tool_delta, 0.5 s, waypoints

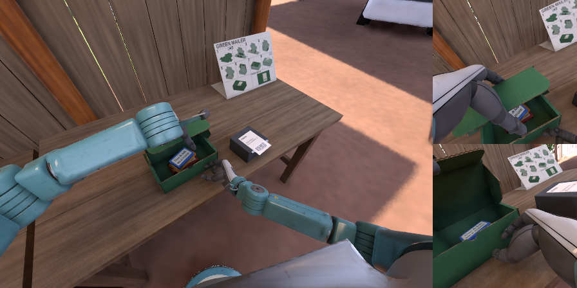R -40 549 337, -86 47 20, 23 0 97, 16, tips 15 24 124, 15 68 125, 6 43 74. L -105 385 372, 25 94 25, 58 6 -82, 96, tips 15 11 123, 21 -105 124, 4 -107 125. Base. Head -15 49. Camera 1375, 0 76 65, 100 0 0

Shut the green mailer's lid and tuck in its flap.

R501500501500500500501t500500500i499502500m500500500 L496533511489499496490t500487502i500506502m500504501 B500500500 E501500
